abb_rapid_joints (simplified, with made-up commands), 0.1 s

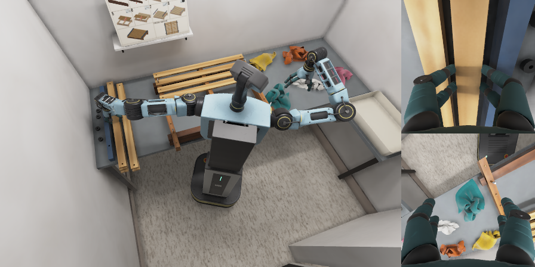R joints 144 80 -116 116 -70 110 128, 362 -348 316, 0 0 -100, 0 100 0, 112, tips 19 -66 131, 19 66 131, -19 66 131, -19 -66 131. L joints 76 114 -111 58 115 -65 -125, 87 759 43, 0 0 -100, -47 88 0, 38, tips 18 28 130, 19 -27 131, -19 -27 131, -19 28 131. Torso joints 681. Base. Camera -550 83 1245, 47 7 -88, 17 -98 2
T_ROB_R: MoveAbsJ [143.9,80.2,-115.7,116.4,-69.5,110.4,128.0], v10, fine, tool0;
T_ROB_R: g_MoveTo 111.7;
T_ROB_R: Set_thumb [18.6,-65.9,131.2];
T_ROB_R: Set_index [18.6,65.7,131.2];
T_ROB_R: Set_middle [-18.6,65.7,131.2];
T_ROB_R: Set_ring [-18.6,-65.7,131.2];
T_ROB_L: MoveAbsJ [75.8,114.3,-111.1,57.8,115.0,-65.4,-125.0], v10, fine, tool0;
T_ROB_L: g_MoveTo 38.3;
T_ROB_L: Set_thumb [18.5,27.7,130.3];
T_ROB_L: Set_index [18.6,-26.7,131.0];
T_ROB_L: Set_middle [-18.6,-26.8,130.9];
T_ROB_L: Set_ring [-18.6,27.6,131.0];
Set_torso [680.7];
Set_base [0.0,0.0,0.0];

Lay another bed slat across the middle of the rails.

T_ROB_L: MoveAbsJ [75.7,114.4,-110.9,58.0,115.0,-65.4,-124.9], v10, fine, tool0;
T_ROB_L: g_MoveTo 23.3;
T_ROB_L: Set_thumb [18.5,6.6,123.2];
T_ROB_L: Set_index [18.6,6.1,117.0];
T_ROB_L: Set_middle [-18.6,7.0,117.0];
T_ROB_L: Set_ring [-18.6,-5.4,116.9];
